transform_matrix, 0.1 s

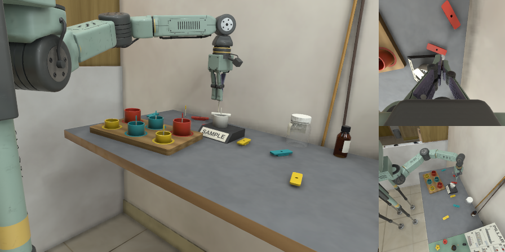R 828 -105 121, 1 0 -100, 98 -18 1, 1. Base. Camera -43 -545 273, 81 52 -27, 55 -83 6
matrix: 0.176 0.984 0.013 0.828 0.984 -0.176 -0.001 -0.105 0.001 0.013 -1.000 0.121; gripper: 0.001
base: 0.000 0.000 0.000

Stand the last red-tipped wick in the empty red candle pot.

matrix: 0.175 0.985 0.003 0.794 0.985 -0.175 0.002 -0.066 0.003 0.003 -1.000 0.136; gripper: 0.000
